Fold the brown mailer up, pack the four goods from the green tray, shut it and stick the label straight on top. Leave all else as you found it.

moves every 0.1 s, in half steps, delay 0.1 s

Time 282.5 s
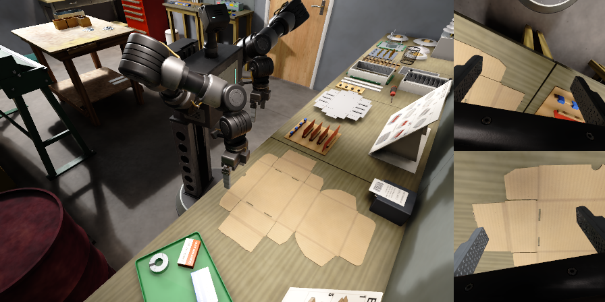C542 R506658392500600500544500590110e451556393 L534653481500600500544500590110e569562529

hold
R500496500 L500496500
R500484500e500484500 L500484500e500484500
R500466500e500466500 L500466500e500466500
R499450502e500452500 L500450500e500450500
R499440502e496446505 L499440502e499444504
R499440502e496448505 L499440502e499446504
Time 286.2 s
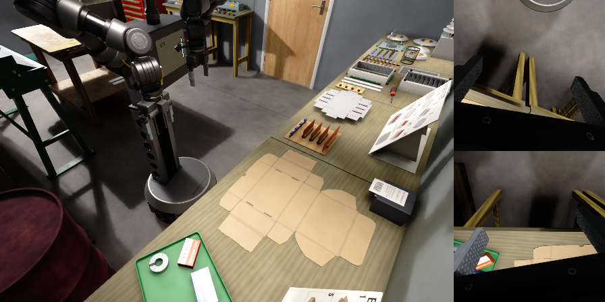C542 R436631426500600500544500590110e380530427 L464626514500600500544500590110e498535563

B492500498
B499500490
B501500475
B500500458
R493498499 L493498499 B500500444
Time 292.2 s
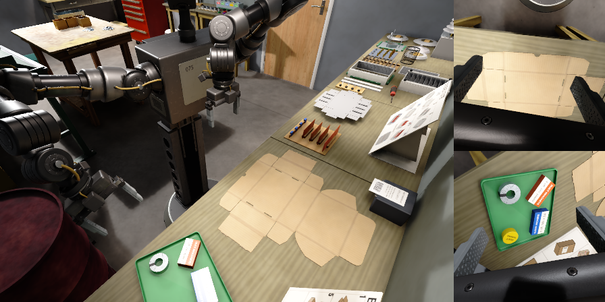C542 R432642337550587505566459563110e352576377 L497626432500600500573500569110e547536465

R573574480504480464500e517640457
R595574488501476467500e540634455
R618570496500472469500e566630445
R641562505496466471500e590616442
R656552515494462472500e609598440
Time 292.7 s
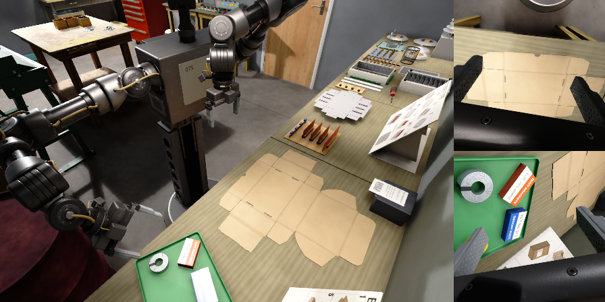C542 R456661334570568520536441573110e363607366 L496626432500600500573500569110e547535465

R670540526489458475500e629578438
R677526534485454477500e645556441
R678516545481450482500e658534446
R674514556479448488500e669512453
R661514566477448494500e671496462
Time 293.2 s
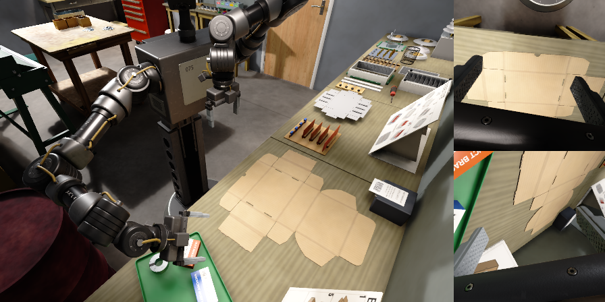C542 R492667342571559539499446584110e397620352 L497626432500600500573500569110e547535465

R645516570473448498500e669476471
R625518569469446506500e668462488
R602522561465448510500e660446497
R583522553464450515500e653438509
R565522538462452518500e640434522
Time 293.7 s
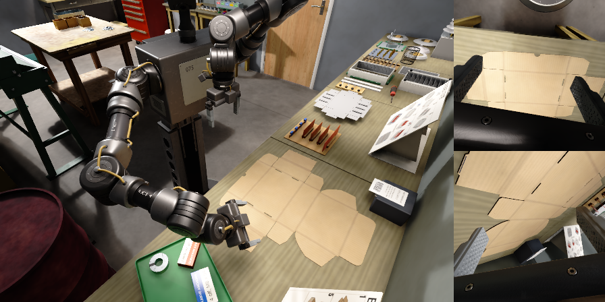C542 R523672357549571550462465586110e436610349 L497626432500600500573500569110e547535465

R549514522459456518500e632432526
R537506505458458520500e622428538
R529496493458462520500e611426542
R521492484458466520500e597434543
R516480474459470518500e581434546
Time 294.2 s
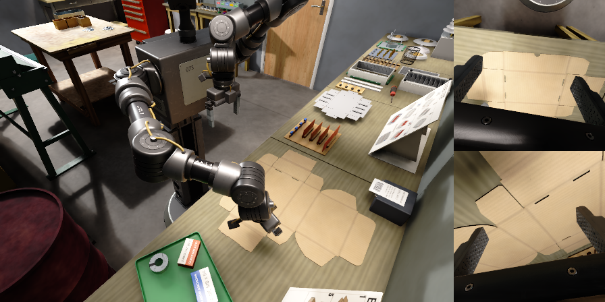C542 R533674360521591536437484576110e463594358 L497626432500600500573500569110e547536465

R513474469460474517500
R510470466464478515500
R510468466469482513500
R508468468473484511500
R506470474477488509500
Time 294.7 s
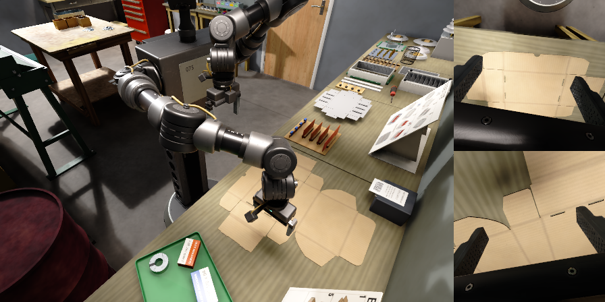C542 R536668352505599511425496566110e477583368 L497626432500600500573500569110e547535465

R504474480482492509500
R501480486488494505500
hold
R501496496
hold
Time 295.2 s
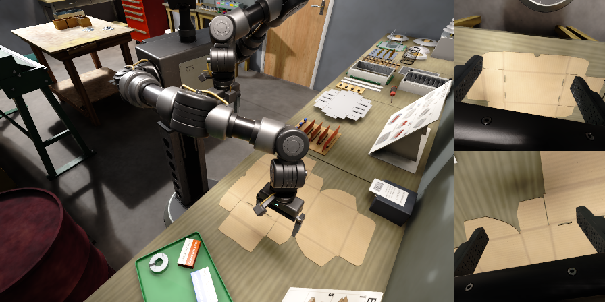C542 R536663349500600500421500561110e481580371 L497626432500600500573500569110e547535465

hold
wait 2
R499500502
R499502502499500502492 L508504499500490500491
R500508500 L535516498500456500500
R500514500500500500488 L565528497500422500482
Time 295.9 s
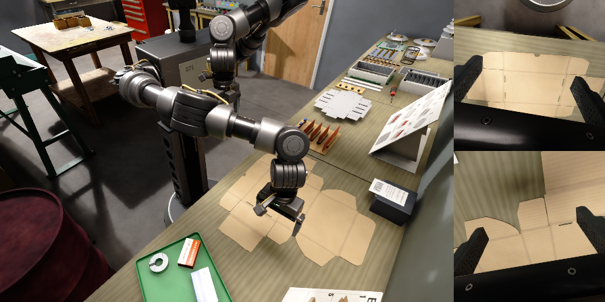C542 R536663349500600500421500561102e481580372 L497626432500600500570500571110e548536465

R502518501 L588538497500398500500
R502518501500500500492 L593540497500390500490
R502516501 L593540497500388500500
R498516499500500500492 L591538497500386500491
R498516499 L591538497500386500500e563538524
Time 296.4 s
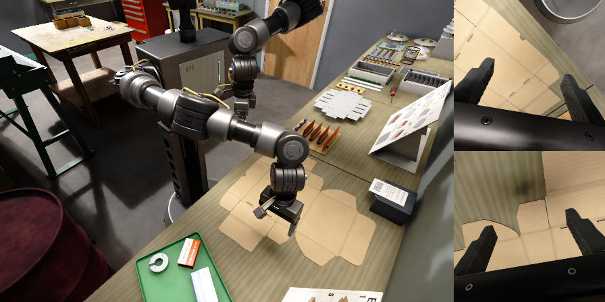C542 R537667349500600500421500561080e481583371 L517635431500600500495500600077e565546468

R500516500500500500493 L588538497500386500491e558536524
R500516500 L586538496498386499500
R500518500500500500492 L585538498498386499492
R499518502 L585536498501388498500
R500516500500500500492 L585536498500388500491e535520529
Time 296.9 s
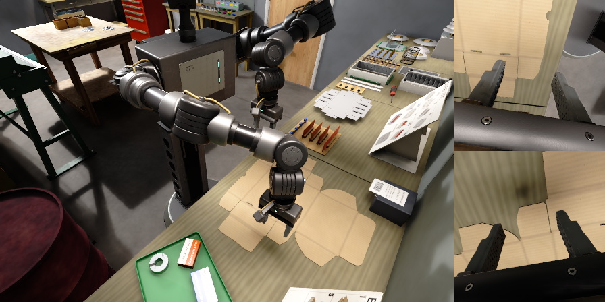C542 R536671348500600500421500561063e481586371 L538644431500600500417500556057e579556474

R500516500 L585536495500388500500e531516528
R500516500500500500492 L583536496498388499491e532522527
R499516502 L583536496500386500500
R500518500500500500492 L586538496500386500492
R500518500 L586538496500386500500
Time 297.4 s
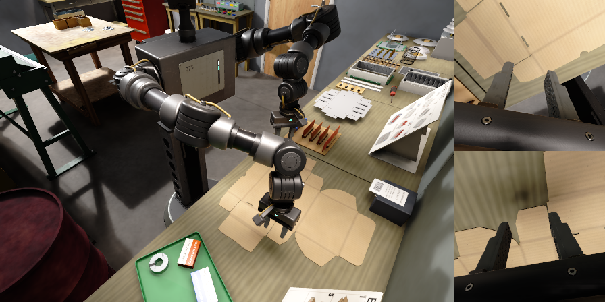C542 R536675349500600500421500561041e482588371 L557652430500600500405500469033e587563481

R500516500498500499492 L586536496501388498491
R500516500 L585536498501388498500e519526515
R500516500500500500492 L586536496501386498491e516520516
R500516500 L586536496498388499500e517528514
R500516500500500500493 L589538496498386499494e520540514
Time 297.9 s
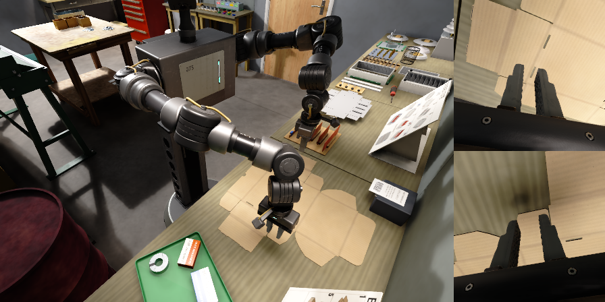C542 R537679348500600500421500561023e482591372 L578661429500600500467500406013e592571484

R500518500 L589542499500388500500
R500518500500500500493 L583548496500388500495
R497516500 L566562495500392500500
R499516502500500500492 L547578497501400498500
R498516499 L524586499501418498500
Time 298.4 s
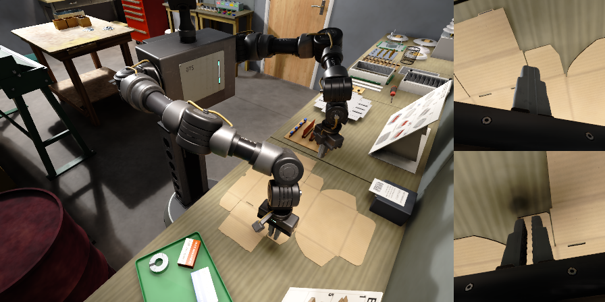C542 R537683349500600500421500561001e482594371 L596673428499600500553501415000e596585485

R500516500 L508576499500440497500
L500548500498466499500
hold
hold
L499498502
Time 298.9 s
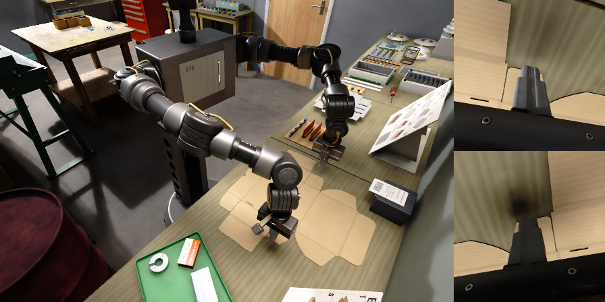C542 R537685349500600500421500561000e483595372 L598685428500600500579500439000e596593484

R500500500 L500500500
R497520500 L497522500500502500500
R494548501 L494548501e496526492
R492562501 L493560502500502500500e495530491
R496552499 L497550500e496524489
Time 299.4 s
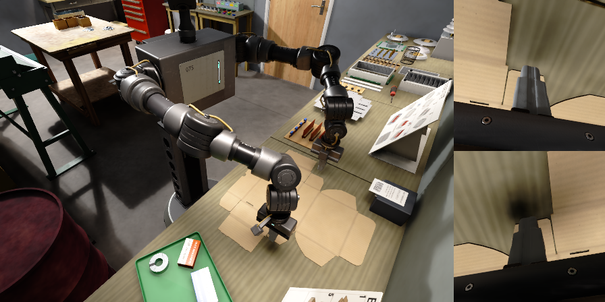C542 R536691349500600500421500561000e483600372 L598691428500600500579500439000e595597483

R498530499 L498530499e497518495
R500512500 L499512502
L499506502
hold
hold
